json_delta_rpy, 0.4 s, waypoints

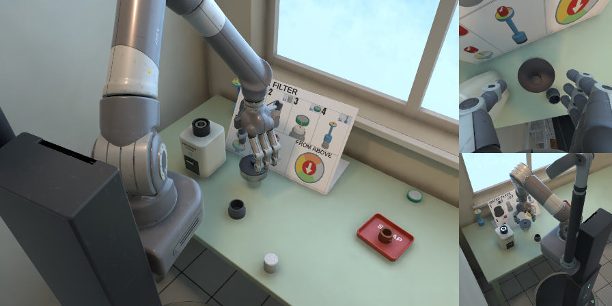R 527 -38 153, 0 0 -100, -54 -84 0, 115, tips 0 -70 176, 30 68 178, 0 68 179, -30 68 179. Base. Camera -315 -423 993, 64 36 -68, 46 -89 -4

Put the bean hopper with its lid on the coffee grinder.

{"arm": {"position": {"x": -0.7, "y": -1.6, "z": -73.1}, "rotation": {"roll": 0.0, "pitch": 0.0, "yaw": -0.1}, "thumb": {"thumb_x": 0.0, "thumb_y": -0.6, "thumb_z": -0.1}, "index": {"index_x": 0.0, "index_y": 0.4, "index_z": -0.1}, "middle": {"middle_x": 0.0, "middle_y": 0.4, "middle_z": -0.1}, "ring": {"ring_x": 0.0, "ring_y": 0.4, "ring_z": -0.1}}, "base": {"forward": 0.1, "left": 0.0, "turn_left": 0.0}}
